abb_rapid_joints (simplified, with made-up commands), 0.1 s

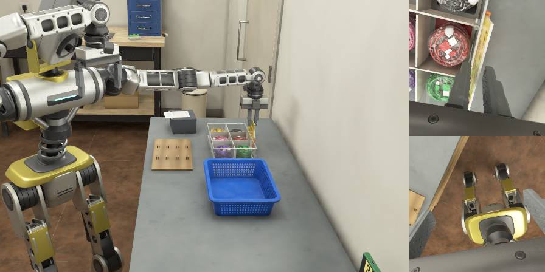R joints 140 11 -90 93 -40 97 -95, 278 22 419, 0 0 -100, 0 -100 0, 110. L joints 54 74 -27 28 -119 94 -93, 297 744 117, 0 0 -100, 65 76 0, 16. Torso joints 448. Base. Camera 1290 -627 805, -62 67 -41, 72 69 4
T_ROB_R: MoveAbsJ [140.1,11.1,-89.6,92.6,-40.2,96.8,-95.1], v10, fine, tool0;
T_ROB_R: g_MoveTo 110.0;
T_ROB_L: MoveAbsJ [54.4,74.0,-27.4,28.1,-119.1,94.3,-92.9], v10, fine, tool0;
T_ROB_L: g_MoveTo 15.5;
Set_torso [448.0];
Set_base [0.0,0.0,0.0];

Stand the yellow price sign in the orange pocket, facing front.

T_ROB_L: MoveAbsJ [54.1,74.4,-27.3,28.6,-118.8,94.6,-92.8], v20, fine, tool0;
Set_base [-0.2,0.0,0.0];
